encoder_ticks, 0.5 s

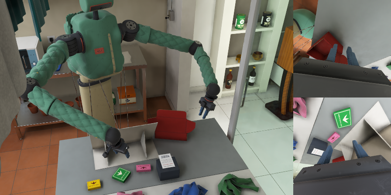R joints 91 44 -113 87 115 -64 -87, 820 -248 984, -19 31 -93, -87 -49 1, 64. L joints 56 60 -68 92 89 -77 -65, 766 414 943, -8 -28 -96, 100 -5 -6, 30. Torso joints 841. Base. Camera 1892 -747 2138, -71 44 -55, 54 84 -2
3078,2552,757,3037,3354,1319,1059,64,2680,2726,1270,3097,3065,1168,1309,30,841,0,0,2048

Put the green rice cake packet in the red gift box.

2971,2511,744,2969,3323,1406,1022,64,2677,2724,1268,3093,3063,1172,1306,30,848,0,0,2048
